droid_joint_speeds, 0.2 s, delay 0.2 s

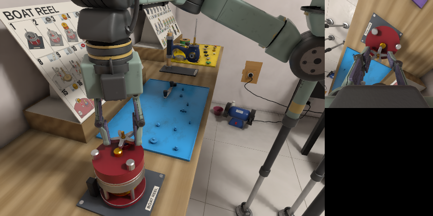R joints 23 111 -86 96 -68 92 148, 678 239 146, 0 0 -100, 96 28 0, 45. Torso joints 618. Camera 586 512 387, 5 -84 -55, -100 -6 1

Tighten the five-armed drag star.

[0.00, 0.00, 0.00, 0.00, 0.00, 0.00, 0.01, 0.50, 0.000]
